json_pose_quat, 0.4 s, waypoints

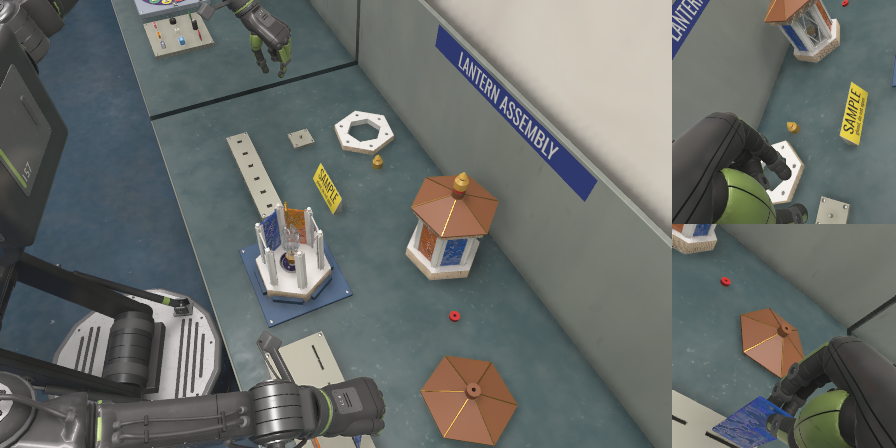R 600 -421 920, 6 2 -100, 96 27 7, 0, tips 15 40 124, 23 54 125, 6 54 125, -10 40 63, -21 39 56. L 500 338 1012, 0 0 -100, -87 50 0, 12, tips 15 -27 125, 15 -66 125, 6 -43 74, -10 -40 66, -22 -39 59. Base. Camera 547 -664 1731, 6 60 -80, 100 -10 0
{"right": {"position": [0.600, -0.421, 0.920], "rotation": [0.020, 0.605, 0.796, 0.026], "gripper": 0.000, "thumb": [0.015, 0.040, 0.124], "index": [0.023, 0.054, 0.125], "middle": [0.006, 0.054, 0.125], "ring": [-0.010, 0.040, 0.063], "little": [-0.021, 0.039, 0.056]}, "left": {"position": [0.500, 0.338, 1.012], "rotation": [0.001, -0.500, 0.866, -0.001], "gripper": 0.012, "thumb": [0.015, -0.027, 0.125], "index": [0.015, -0.066, 0.125], "middle": [0.006, -0.043, 0.074], "ring": [-0.010, -0.040, 0.066], "little": [-0.022, -0.039, 0.059]}, "base": [0.000, 0.000, 0.000]}

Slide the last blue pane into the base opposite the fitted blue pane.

{"right": {"position": [0.616, -0.352, 0.972], "rotation": [0.021, 0.702, 0.712, 0.022], "thumb": [0.017, 0.054, 0.119], "index": [0.022, 0.047, 0.122], "middle": [0.006, 0.047, 0.122], "ring": [-0.010, 0.040, 0.059], "little": [-0.021, 0.039, 0.053]}, "left": {"rotation": [0.000, -0.498, 0.867, -0.004], "thumb": [0.016, -0.028, 0.125], "index": [0.015, -0.067, 0.125], "middle": [0.006, -0.043, 0.075], "little": [-0.021, -0.039, 0.058]}}
